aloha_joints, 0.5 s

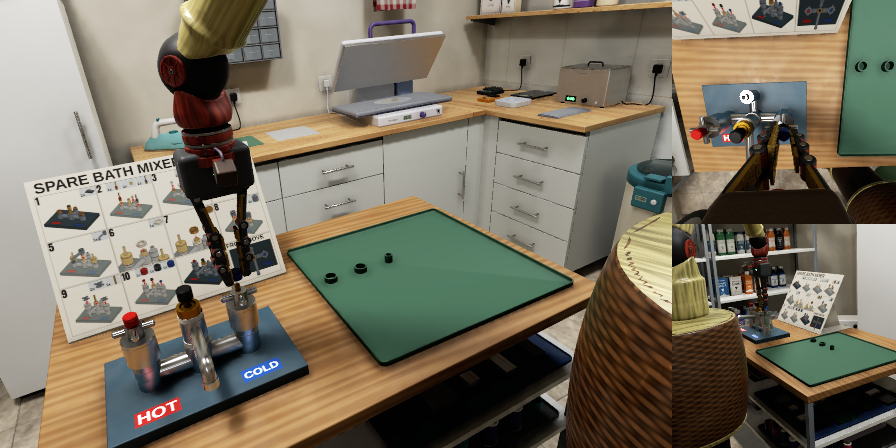R joints -37 27 31 78 0 43 42, 538 386 172, 0 0 -100, -8 -100 0, 17. Torso joints 371. Base. Camera -19 533 486, 78 -46 -42, -54 -84 -7
[-0.648, 0.471, 0.550, 1.355, 0.000, 0.759, 0.725, 0.13, 0.371, 0.000, 0.000, 0.000]

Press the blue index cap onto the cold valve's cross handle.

[-0.650, 0.477, 0.552, 1.353, 0.000, 0.753, 0.727, 0.05, 0.371, 0.000, 0.000, 0.000]
